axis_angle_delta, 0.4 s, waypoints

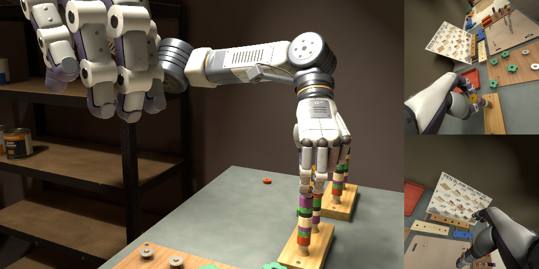R 633 53 355, 0 0 -100, 100 0 0, 96, tips 15 -12 123, 21 106 124, 4 106 125, -13 107 122, -28 104 102. L 566 458 151, 0 1 -100, -67 74 1, 17, tips 17 -31 124, 24 -63 125, 6 -62 126, -10 -42 56, -22 -41 52. Camera 870 -72 387, -70 67 -25, 69 72 0

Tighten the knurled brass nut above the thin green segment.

right position: 0.0 0.0 0.0
left position: 0.0 0.0 0.1; rotation: -0.02 -0.01 -1.00 32.4; gripper: 0.2; thumb: -0.3 -1.1 -0.3; index: -0.1 0.7 -0.2; middle: 0.0 0.7 -0.2; ring: 0.0 -0.2 -0.1; little: 0.0 -0.1 -0.1
